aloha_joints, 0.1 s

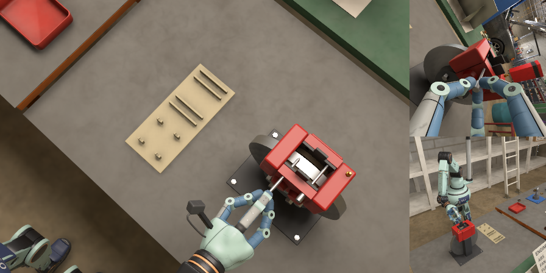R joints 49 44 111 -55 -60 81, 534 -361 1019, 95 -4 -31, 12 -87 48, 6, tips 0 -12 146, 9 5 146, -10 5 146. Torso joints 322. Base. Camera 402 -332 1837, 18 15 -97, 64 -77 0
[0.856, 0.762, 1.945, -0.954, -1.049, 1.411, 0.05, 0.000, -0.012, 0.146, 0.009, 0.005, 0.146, -0.010, 0.005, 0.146, 0.322, 0.000, 0.000, 0.000]

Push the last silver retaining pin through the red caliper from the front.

[0.831, 0.773, 1.907, -0.939, -1.024, 1.428, 0.00, 0.000, 0.003, 0.138, -0.008, -0.005, 0.134, 0.007, -0.006, 0.133, 0.322, 0.000, 0.000, 0.000]
